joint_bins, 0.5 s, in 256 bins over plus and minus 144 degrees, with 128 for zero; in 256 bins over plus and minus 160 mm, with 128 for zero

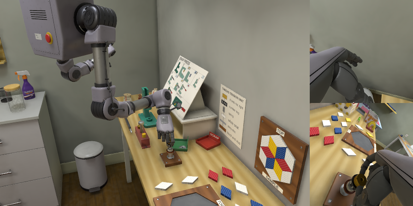R joints -15 7 97 -20 -109 134, 220 -402 102, 0 0 -100, -72 -70 0, 15, tips 15 25 108, 23 65 109, 5 44 74, -11 40 66, -27 38 60. L joints 17 5 91 -35 -87 92, 546 418 301, 38 6 -92, 2 -100 -5, 96, tips 15 12 123, 26 -105 124, 5 -106 125, -16 -106 122, -40 -102 103. Torso joints 678. Camera -637 -1060 779, 70 60 -40, 64 -77 -4

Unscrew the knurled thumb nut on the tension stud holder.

120 126 133 118 146 105 0 129 135 127 128 124 126 128 128 126 128 128 126 128 128 126 128 128 128 128 128 128 255 128 128 128 128 128 128 128 128 128 128 128 128 128 128 128 128
